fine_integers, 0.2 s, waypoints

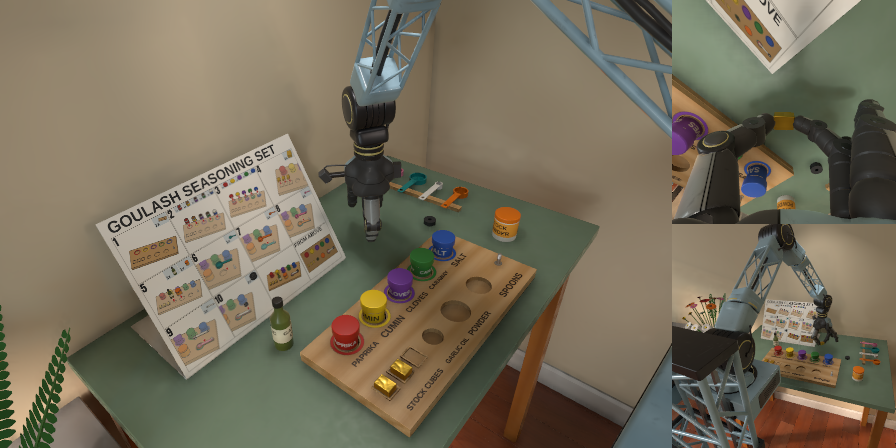R 749 -114 72, 0 -1 -100, 76 -65 1, 23, tips 0 -24 175, 30 104 173, 0 22 177, -30 95 176. Camera 166 518 686, 60 -55 -58, -70 -72 -5
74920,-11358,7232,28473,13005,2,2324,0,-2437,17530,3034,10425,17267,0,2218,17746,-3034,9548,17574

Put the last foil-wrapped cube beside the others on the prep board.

72132,-9366,8418,29702,9396,-329,815,0,-1537,17230,3034,10861,16942,0,818,17246,-3034,9493,17597
